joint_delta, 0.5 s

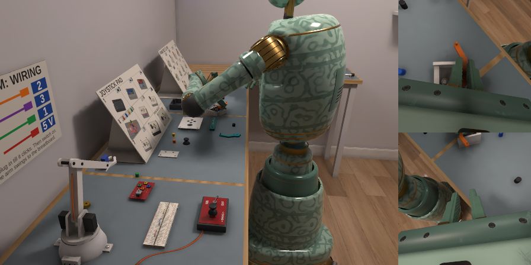R joints 74 90 -94 136 -84 41 -67, 321 -223 890, 12 70 -70, 99 -16 1, 20. L joints 58 30 -69 105 -111 79 -78, 373 -13 847, -31 -65 -70, -90 43 0, 10. Torso joints 282. Base. Camera -280 1284 1372, 47 -77 -43, -86 -52 -1

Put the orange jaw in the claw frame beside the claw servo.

L500501499503498500503510 B500500500
